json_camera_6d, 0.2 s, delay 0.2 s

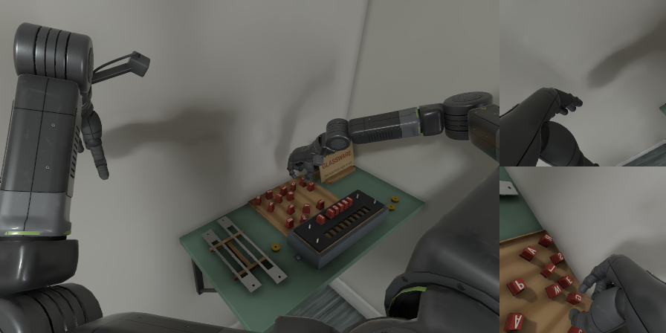R 169 36 1034, 8 76 65, -86 -28 43, 14, tips 15 26 124, 15 68 126, 6 43 73, -10 40 66, -21 39 60. L -279 -16 547, 0 83 56, 61 44 -66, 96, tips 15 12 123, 21 -106 124, 4 -106 125, -13 -107 122, -28 -104 102. Base. Camera 704, 0 -83 -56
{"right": {"position": [0.169, 0.036, 1.034], "rotation": [-0.505, 0.592, -0.628, -0.859, -0.280, 0.428], "gripper": 0.014, "thumb": [0.015, 0.026, 0.124], "index": [0.015, 0.068, 0.126], "middle": [0.006, 0.043, 0.073], "ring": [-0.010, 0.040, 0.066], "little": [-0.021, 0.039, 0.060]}, "left": {"position": [-0.279, -0.016, 0.547], "rotation": [0.792, -0.342, 0.505, 0.610, 0.441, -0.658], "gripper": 0.096, "thumb": [0.015, 0.012, 0.123], "index": [0.021, -0.106, 0.124], "middle": [0.004, -0.106, 0.125], "ring": [-0.013, -0.107, 0.122], "little": [-0.028, -0.104, 0.102]}, "base": [0.000, 0.000, 0.000]}

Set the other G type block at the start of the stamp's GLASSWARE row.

{"right": {"position": [0.157, 0.045, 1.098], "rotation": [-0.390, 0.708, -0.589, -0.915, -0.224, 0.336], "gripper": 0.014, "thumb": [0.015, 0.026, 0.124], "index": [0.015, 0.068, 0.125], "middle": [0.006, 0.043, 0.074], "ring": [-0.010, 0.040, 0.066], "little": [-0.021, 0.039, 0.060]}, "left": {"position": [-0.279, -0.016, 0.548], "rotation": [0.792, -0.343, 0.505, 0.610, 0.440, -0.659], "gripper": 0.096, "thumb": [0.015, 0.012, 0.123], "index": [0.021, -0.106, 0.124], "middle": [0.004, -0.106, 0.125], "ring": [-0.013, -0.107, 0.122], "little": [-0.028, -0.104, 0.102]}, "base": [0.000, 0.000, 0.000]}
